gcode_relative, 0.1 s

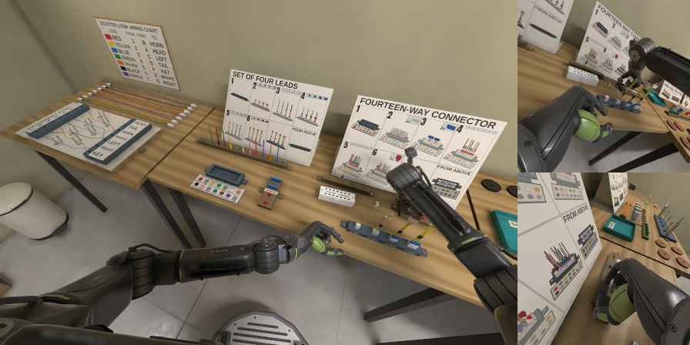R 539 -465 824, 33 -10 -94, -28 -96 1, 13, tips 17 27 107, 17 67 108, 7 44 74, -10 40 66, -21 39 59. L 350 -192 856, -16 -91 -37, -99 17 0, 7, tips 15 -31 124, 15 -63 125, 7 -43 74, -10 -41 65, -21 -39 60. Base. Head 6 49. Camera 101 6 1426, 65 7 -75, 10 -99 0

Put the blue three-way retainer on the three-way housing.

T1 G91 G1 X0.4 Y0.0 Z-1.3 A-0.2 B0.0 C0.0 S13.2
